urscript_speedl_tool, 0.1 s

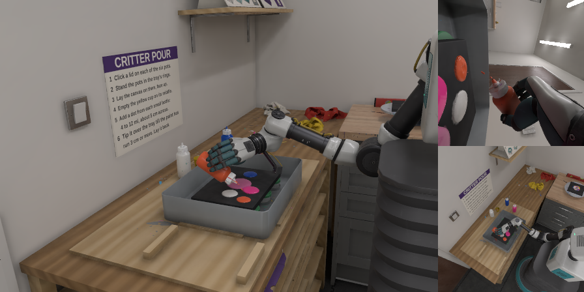R -32 412 1035, -91 40 -8, -10 -41 -91, 40, tips 16 19 124, 20 73 125, 4 74 125, -12 72 122, -28 69 109. Base. Camera 568, -1 32 95, 100 4 0

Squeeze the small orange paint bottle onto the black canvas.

speedl(in_tool([0.000, 0.000, 0.000, 0.00, 0.00, 0.00]), a=5)
rq_move(189)
set_thumb([0.000, 0.000, 0.000])
set_index([0.000, 0.000, 0.000])
set_middle([0.000, 0.000, 0.000])
set_ring([0.000, 0.000, 0.000])
set_little([0.000, 0.000, 0.000])
set_base([0.000, 0.000, 0.00])
